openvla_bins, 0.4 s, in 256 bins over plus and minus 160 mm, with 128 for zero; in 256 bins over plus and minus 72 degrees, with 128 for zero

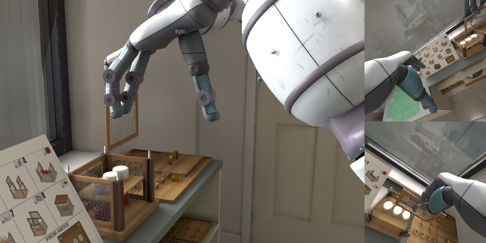R -161 -64 1221, -5 96 26, -94 -13 31, 0, tips 22 48 154, 34 68 154, 10 67 155. L -26 -21 677, 0 98 22, 94 7 -32, 119, tips 21 14 152, 30 -130 154, 6 -130 154. Base. Camera 543, 0 -97 -23

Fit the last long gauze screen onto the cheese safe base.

154 153 80 128 128 128 0 128 128 128 128 128 128 128 128 128 128 128 128 128 128 128 255 128 128 128 128 128 128 128 128 128 128 128 128
